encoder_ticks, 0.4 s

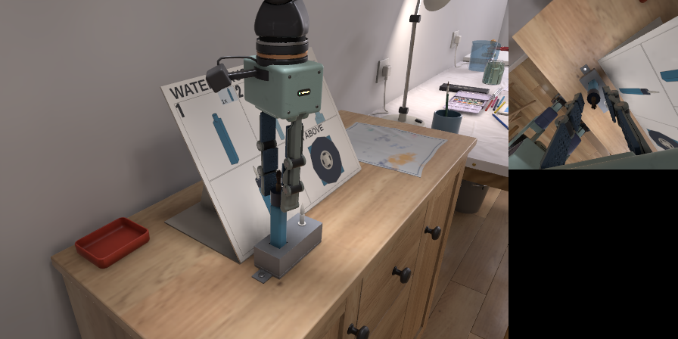R joints -33 19 -10 90 3 70 133, 476 213 138, 1 0 -100, 94 -35 1, 40. Torso joints 197. Base. Camera 185 617 417, 57 -69 -45, -78 -63 -2
1669,2267,1936,3074,2085,2848,3567,40,197,0,0,2048

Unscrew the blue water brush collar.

1669,2266,1936,3075,2085,2848,3567,0,197,0,0,2048
